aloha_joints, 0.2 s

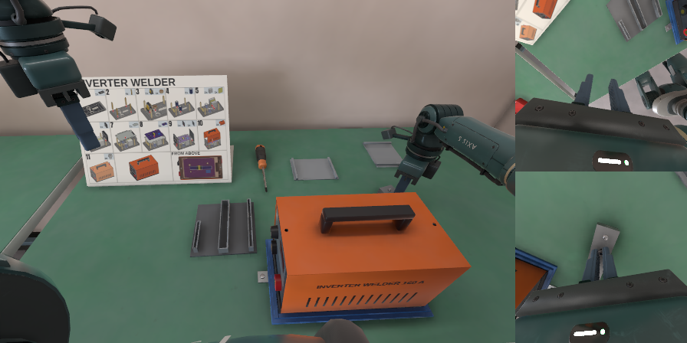R joints 83 11 -93 28 -89 82 -48, 642 -197 844, -1 1 -100, 91 -41 -1, 8. L joints 151 78 -123 116 -67 110 9, 329 369 1097, -1 0 -100, -50 -87 0, 30. Torso joints 361. Base. Head 17 41. Camera 110 25 1297, 72 23 -66, 30 -95 0
[2.628, 1.367, -2.142, 2.028, -1.176, 1.911, 0.148, 0.27, 1.446, 0.193, -1.630, 0.497, -1.547, 1.433, -0.845, 0.07, 0.361, 0.000, 0.000, 0.000, 0.305, 0.717]

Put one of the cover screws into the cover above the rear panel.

[2.628, 1.367, -2.142, 2.028, -1.176, 1.911, 0.148, 0.27, 1.460, 0.200, -1.628, 0.510, -1.544, 1.448, -0.839, 0.00, 0.361, 0.000, 0.000, 0.000, 0.306, 0.717]
